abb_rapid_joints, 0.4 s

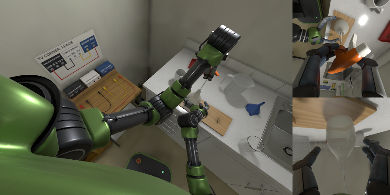R joints -26 -9 116 -59 -72 -48, 570 -125 97, 86 13 -50, -15 99 0, 108, tips 0 -63 145, 12 62 147, -12 62 147. L joints -33 45 95 -12 -100 -155, 607 -114 303, -1 -15 -99, 100 -8 0, 17, tips 0 17 144, 12 -14 145, -12 -20 146. Torso joints 692. Base. Camera 97 24 773, 48 20 -85, 37 -93 0
T_ROB_R: MoveAbsJ [-25.8,-9.1,115.7,-58.9,-71.6,-47.8], vmax, fine, tool0;
T_ROB_R: g_MoveTo 107.6;
T_ROB_R: Set_thumb [0.0,-62.9,145.4];
T_ROB_R: Set_index [11.5,62.0,146.8];
T_ROB_R: Set_middle [-11.5,61.8,146.6];
T_ROB_L: MoveAbsJ [-32.8,45.3,94.7,-11.8,-100.1,-155.0], vmax, fine, tool0;
T_ROB_L: g_MoveTo 17.4;
T_ROB_L: Set_thumb [0.0,17.4,144.0];
T_ROB_L: Set_index [11.5,-13.8,145.3];
T_ROB_L: Set_middle [-11.5,-20.4,145.9];
Set_torso [691.9];
Set_base [0.0,0.0,0.0];

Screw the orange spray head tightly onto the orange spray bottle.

T_ROB_R: MoveAbsJ [-24.5,-6.0,110.3,-59.0,-69.4,-46.5], vmax, fine, tool0;
T_ROB_R: g_MoveTo 107.9;
T_ROB_R: Set_thumb [0.0,-63.5,144.8];
T_ROB_R: Set_index [11.5,61.9,146.2];
T_ROB_R: Set_middle [-11.5,62.0,146.5];
T_ROB_L: MoveAbsJ [-32.9,43.1,94.6,-11.8,-97.8,-154.5], vmax, fine, tool0;
T_ROB_L: g_MoveTo 2.3;
T_ROB_L: Set_thumb [0.0,-6.6,133.3];
T_ROB_L: Set_index [11.5,1.6,139.0];
T_ROB_L: Set_middle [-11.5,7.2,133.0];
Set_base [0.1,0.0,0.0];
